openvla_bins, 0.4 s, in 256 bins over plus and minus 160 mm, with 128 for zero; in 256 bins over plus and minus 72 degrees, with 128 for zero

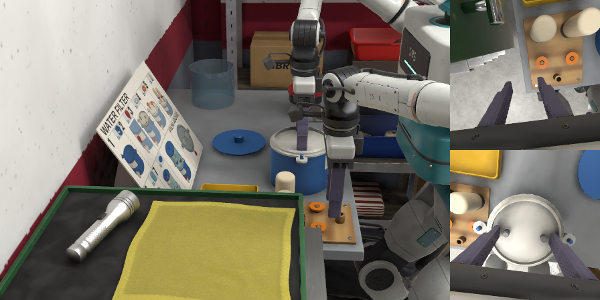R 189 -34 1372, 3 88 47, 10 -47 88, 98. L 221 108 1132, 2 88 48, 10 -48 87, 50. Base. Camera 1535, -3 -88 -47

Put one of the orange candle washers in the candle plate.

116 89 135 128 124 129 115 125 120 169 128 150 140 94 128 128 128
